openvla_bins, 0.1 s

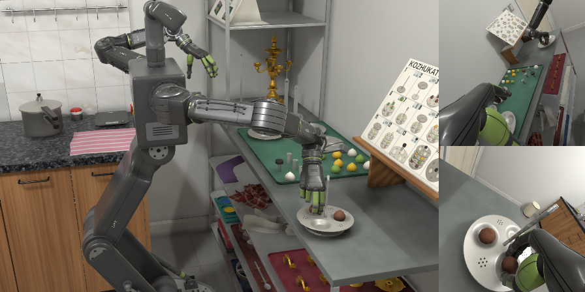R 304 194 1534, 0 94 34, -8 33 -94, 28, tips 15 23 124, 24 65 125, 6 67 125, -10 43 56, -22 42 51. L -79 -295 2044, 15 95 29, -85 -3 53, 96, tips 15 12 123, 21 -106 124, 4 -106 125, -13 -107 122, -28 -104 102. Base. Camera 800, -1 -93 -37

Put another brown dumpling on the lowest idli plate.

128 128 128 128 128 128 80 128 127 128 128 129 128 128 129 128 128 128 128 128 128 128 128 128 128 128 128 128 255 128 128 128 128 128 128 128 128 128 128 128 128 128 128 128 128 128 128
